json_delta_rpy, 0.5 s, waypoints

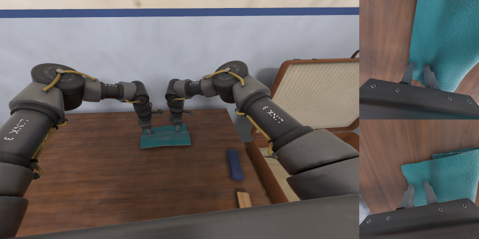R 586 -37 137, 1 0 -100, -100 -6 -1, 26. L 573 130 138, 0 0 -100, -100 -6 0, 26. Base. Head -6 49. Camera 127 -8 731, 66 -7 -75, -10 -100 0

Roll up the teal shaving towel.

{"right": {"position": {"x": -5.8, "y": 0.5, "z": -2.6}, "rotation": {"roll": 0.0, "pitch": 0.3, "yaw": 0.0}, "grip": 0.12}, "left": {"position": {"x": -5.0, "y": 0.1, "z": -3.7}, "rotation": {"roll": 0.0, "pitch": -0.5, "yaw": 0.0}, "grip": 0.12}}
